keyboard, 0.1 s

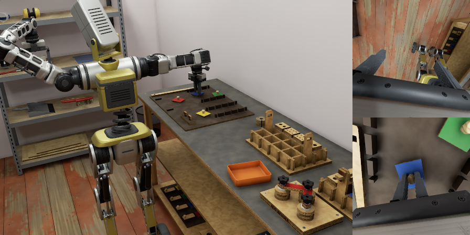R 93 821 2251, 0 100 0, 75 0 -66, 16. L -755 493 1880, 0 100 0, 92 0 40, 110. Base. Camera 1713, -2 41 91, 100 6 0

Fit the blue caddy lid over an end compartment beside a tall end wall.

R> r14 s1 x16
